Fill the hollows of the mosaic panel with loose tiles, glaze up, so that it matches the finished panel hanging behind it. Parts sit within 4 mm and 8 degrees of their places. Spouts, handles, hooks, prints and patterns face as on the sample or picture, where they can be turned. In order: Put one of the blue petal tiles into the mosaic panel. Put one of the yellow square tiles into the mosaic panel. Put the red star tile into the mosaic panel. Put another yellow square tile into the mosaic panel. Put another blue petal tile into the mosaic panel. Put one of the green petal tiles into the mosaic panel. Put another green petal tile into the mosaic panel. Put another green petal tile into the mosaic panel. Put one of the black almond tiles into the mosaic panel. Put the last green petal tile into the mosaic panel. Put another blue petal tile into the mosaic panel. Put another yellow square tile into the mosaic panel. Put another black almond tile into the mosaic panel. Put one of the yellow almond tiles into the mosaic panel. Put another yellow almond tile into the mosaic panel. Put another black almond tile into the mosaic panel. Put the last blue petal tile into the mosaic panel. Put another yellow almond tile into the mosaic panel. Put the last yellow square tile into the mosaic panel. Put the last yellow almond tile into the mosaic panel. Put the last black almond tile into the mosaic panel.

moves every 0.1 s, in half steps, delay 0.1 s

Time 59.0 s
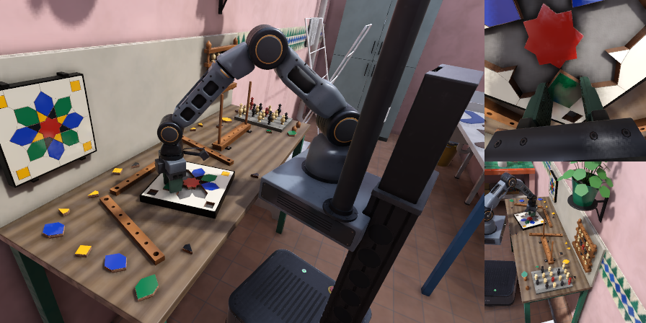C530 R462629436500600500553500415043e521519441

hold
hold
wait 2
R501484490500498500500
R500468474500494500507
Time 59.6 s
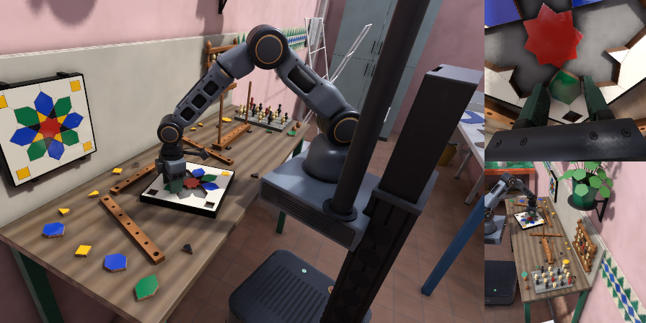C530 R462628435500600500554500416050e522518441

R503462440500486500500
R504464410500478500500
R504474388500474500500
R503484378500472500500
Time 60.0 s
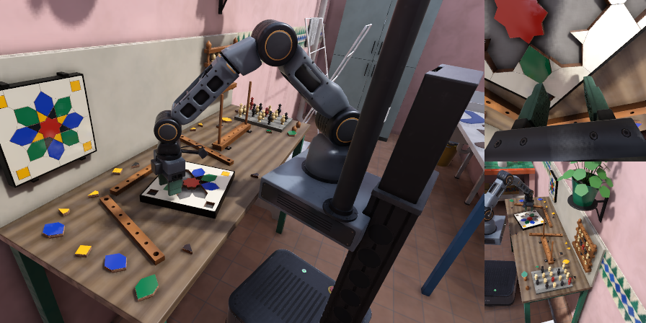C530 R463621421500600500563500422055e524516435

R505494372500470500500
R503498372500470500500
R505500374498470500500
R505500374498470500500
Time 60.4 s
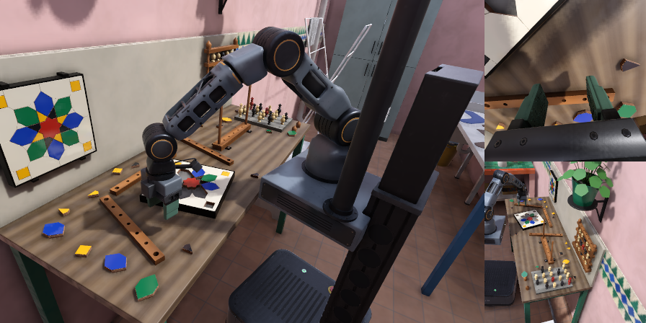C530 R464620394500600501579500438057e526519422

R505500372500470500500
R503502374500470500500
R505504380498472500500
R504506392498474502500
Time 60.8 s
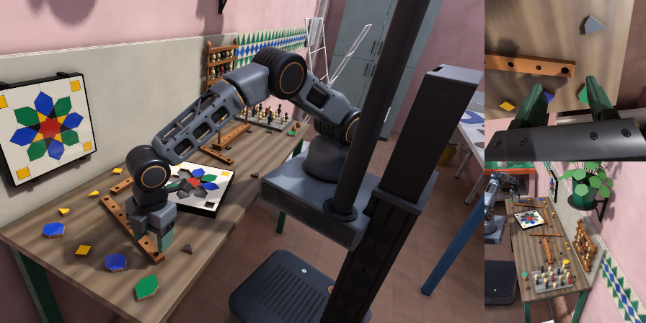C530 R465620363500600501592500460057e526531406

R503506418498480502500
R503504448500488500500
R500500476500494500500
hold
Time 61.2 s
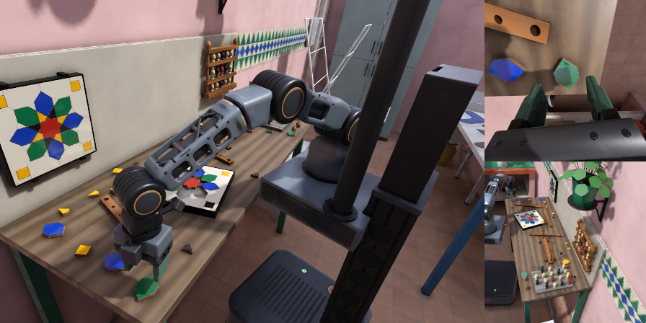C530 R466621350500600501595500470057e527539399

hold
hold
hold
R500524500
R500546498
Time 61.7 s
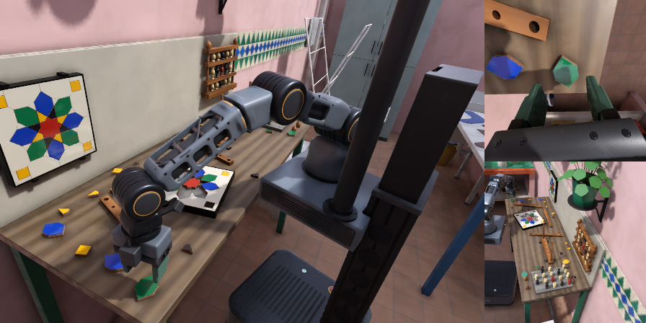C530 R466621350499600500595501470057e526540399

R500546496
R498532498
R500526500
R500524502500502500460
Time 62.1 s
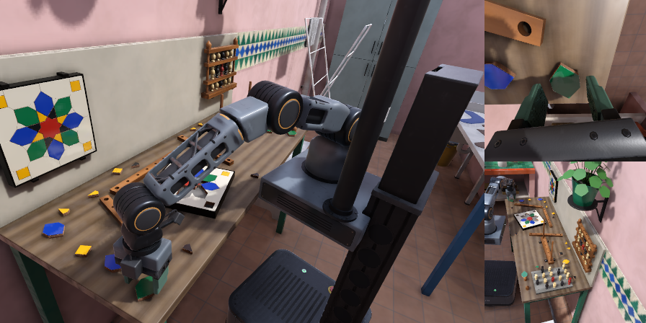C530 R466630350500600500595500470057e525545398

R500518500500502500460
R500510500498500500460
hold
R500500502500500500500
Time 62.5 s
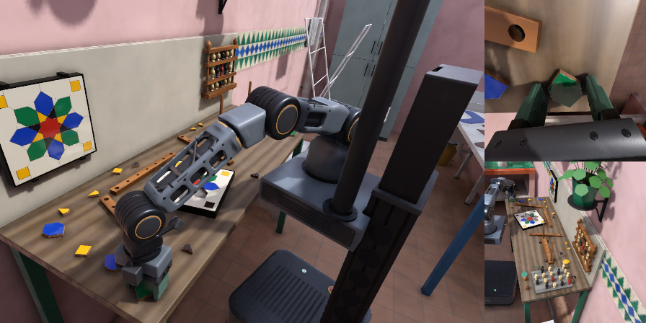C530 R466634350500600500595500469052e525546398

R500500500500500500460
R500500500500500500490
R500500500500500500490
R500500500500500500490
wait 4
R503484510500496500500
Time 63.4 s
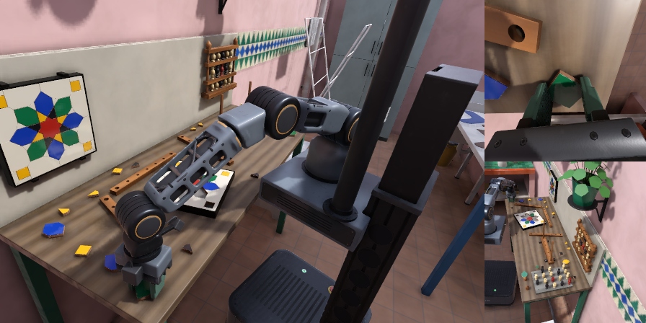C530 R466634350500600500595500469042e525546398

R506468525500492500500
R513460555500484500500
R521464584502474500500
R525472607502468500500
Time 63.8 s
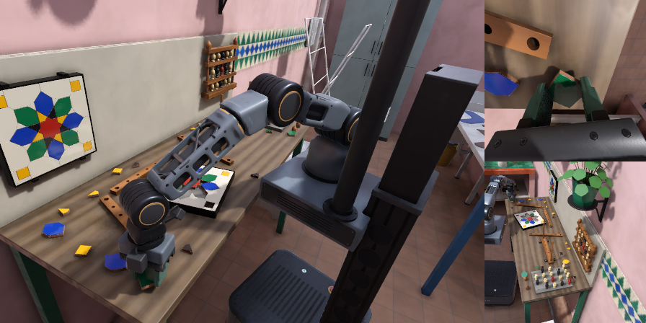C530 R467629356500600500597500476042e526537401

R528484617500464500500
R529494621500462498500
R529496623502462498500
R527498621502464500500
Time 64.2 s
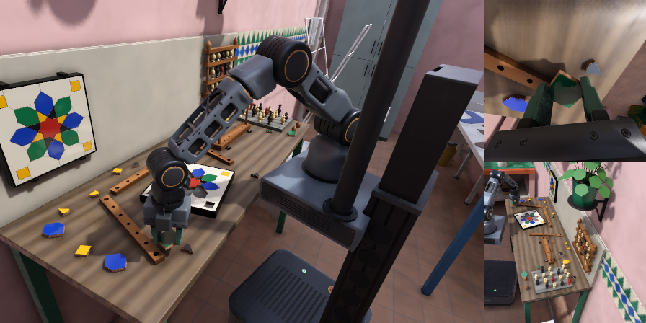C530 R473625380500600499600500502042e529520414

R529498621502462500500
R529498623502462500500
R527500621502464500500
R526502615502466500500
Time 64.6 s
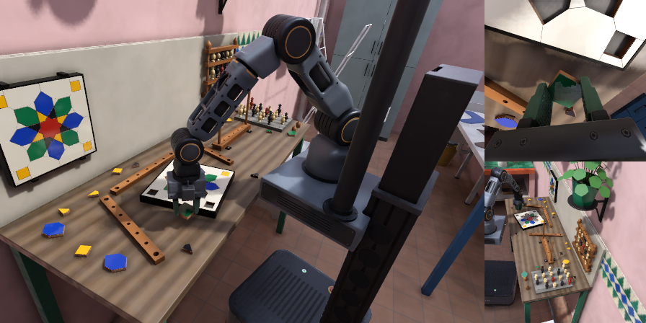C530 R480624410500600499595501533042e532509430

R525502605502468500500
R519506578502476500500
R512512549502484498500
R504510522
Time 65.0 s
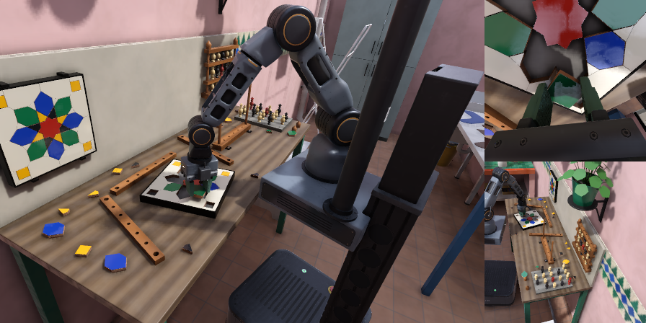C530 R484625429499600500586501551042e533507438

R499504508500498500500
hold
hold
R500504500
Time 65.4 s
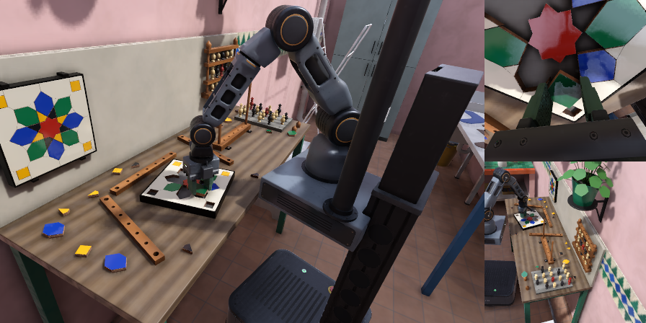C530 R485626431500600500585500553042e533507438

R502510500
R502512500
R500510500
R500508500
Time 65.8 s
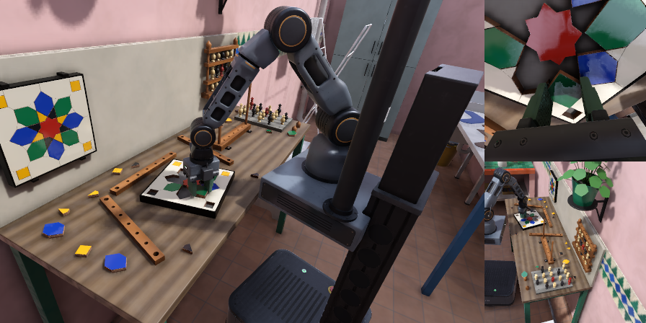C530 R485628431500600500585500553042e532508438

R500506500
R500504500
hold
R500500500
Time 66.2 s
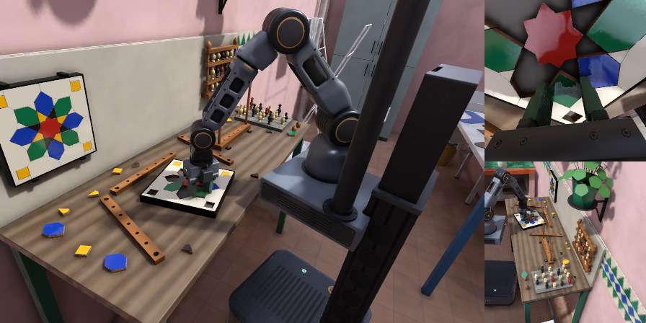C530 R485629431500600500585500553042e531509438

hold
R500500500500500500510
R500500500500500500508
hold
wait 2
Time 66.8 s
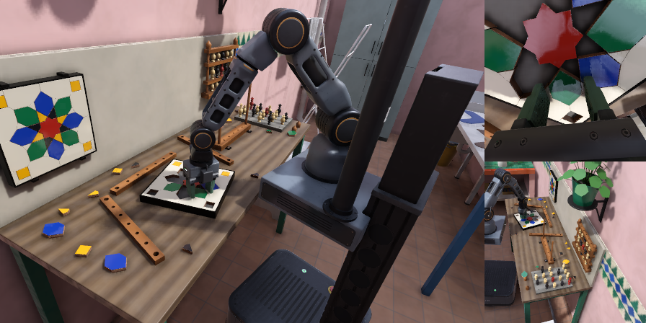C530 R485629431500600500585500553050e531509438

hold
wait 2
R501486490
R500474476500502500485
R497470447500506500500
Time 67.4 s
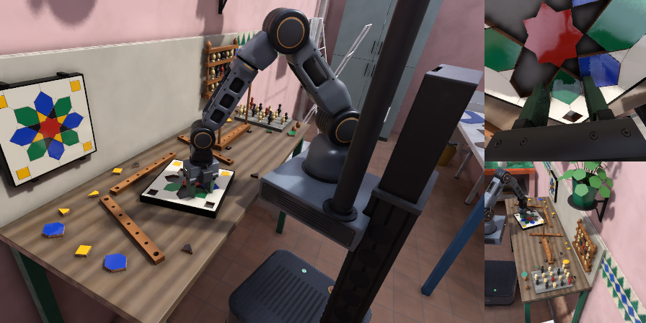C530 R485627429500600500585500553050e533507437

R495474417500512500500
R495484395500514500500
R496494385498514500500
R495500381498514500500
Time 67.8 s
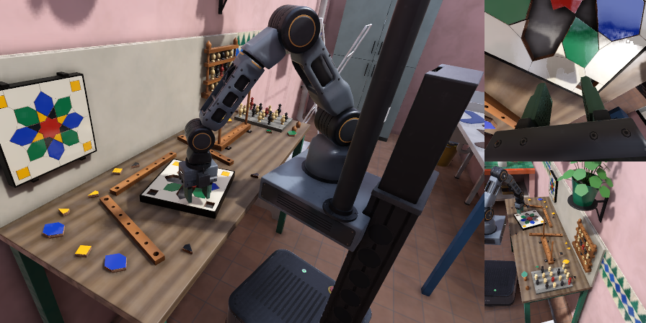C530 R484623414500600501589500546040e534507430

R495502379498516500500
R496510389498514500500
R497518403500512500500
R496518429500510500500
